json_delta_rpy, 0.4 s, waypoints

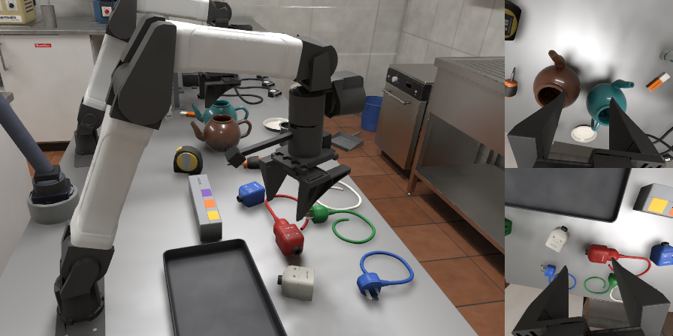R 406 -288 128, 6 -1 -100, -31 95 -3, 75. L 399 297 127, 0 1 -100, 3 100 1, 75. Camera 155 -812 507, 30 83 -47, 95 -32 3

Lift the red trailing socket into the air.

{"right": {"position": {"x": 7.3, "y": 5.1, "z": -1.8}, "rotation": {"roll": -1.2, "pitch": 0.9, "yaw": 27.2}}}
